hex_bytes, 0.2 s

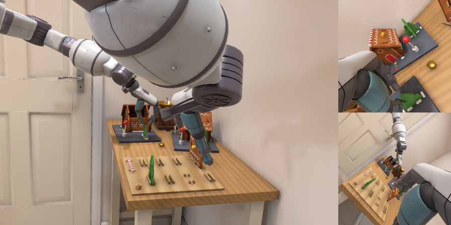R 71 221 716, 22 88 42, -37 -32 87, 119, tips 21 -14 152, 30 130 154, 6 130 155. L -85 383 1482, -5 97 22, -98 0 -22, 22, tips 22 -36 153, 30 -79 154, 6 -79 155. Base. Camera 480, 1 22 97, 100 -6 0

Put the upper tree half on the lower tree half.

8008008008008008000008008008008008008008008008007F37FB7E8800800800D0C800800800800800800800800800800800800
